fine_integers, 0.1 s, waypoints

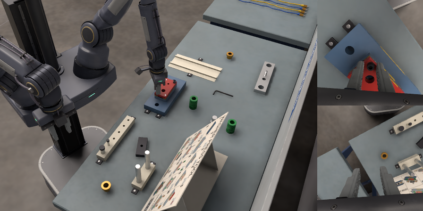R 459 -197 349, 0 0 -100, 2 100 0, 35. L 309 332 81, 0 0 -100, -90 44 0, 22. Base. Camera 1139 -385 1165, -51 44 -74, 66 75 0
45860,-19674,34918,-333,-31389,-14,3549,30856,33188,8090,16648,-26635,19,2237,0,0,0

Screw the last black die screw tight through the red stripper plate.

45863,-19714,34917,-333,-31386,-21,3549,30747,33154,8091,19939,-24258,16,2237,-14,22,-8
